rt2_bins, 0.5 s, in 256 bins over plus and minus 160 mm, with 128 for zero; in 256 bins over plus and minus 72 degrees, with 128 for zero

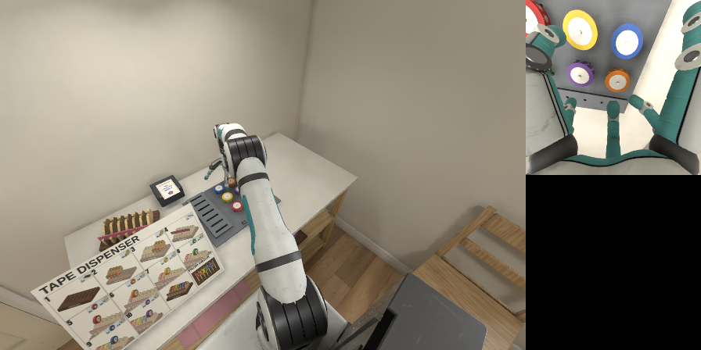R 703 -283 866, -1 0 -100, 74 -68 -1, 73, tips 0 -97 138, 111 -36 130, 20 28 142, -1 1 117, -75 -24 152. Base. Camera 5 129 1599, 54 -50 -68, -67 -74 0

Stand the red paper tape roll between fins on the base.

0 102 143 129 130 128 114 116 128 120 125 128 128 128 129 130 130 131 124 124 132 129 129 128 128 128
